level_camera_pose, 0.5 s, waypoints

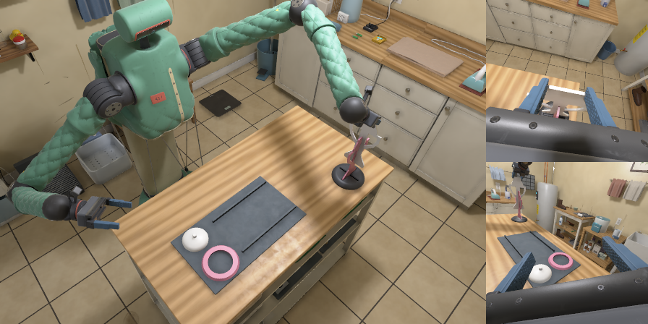R -386 955 600, 99 9 -7, -3 -40 -91, 110. L 491 875 988, 58 62 53, 67 1 -74, 59. Base. Camera 2124, 1 75 66, 100 -1 0
R404739400599509493497460409110 L623719497558562553567501426059 B500500500

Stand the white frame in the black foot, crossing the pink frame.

R404739400599509493497460408110 L623739497558562553567501426049
